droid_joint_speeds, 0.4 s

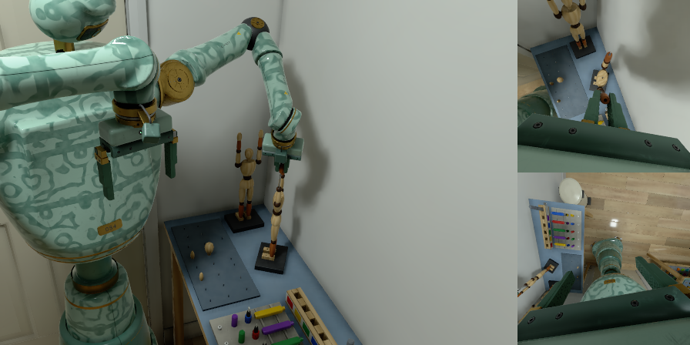R joints 123 17 -93 101 -94 110 -132, 347 -18 645, 0 1 -100, 0 -100 -1, 110. L joints 30 111 -58 130 104 -92 5, 184 527 408, -23 30 -93, 80 61 0, 14. Torso joints 514. Base. Camera 965 -336 1080, -61 60 -51, 67 74 7

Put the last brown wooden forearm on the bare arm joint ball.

[0.00, 0.00, 0.00, 0.01, 0.00, 0.00, 0.01, 0.00, -0.02, -0.04, -0.07, -0.02, -0.11, 0.08, 0.00, 1.00, 0.000, 0.000, 0.000, 0.000]
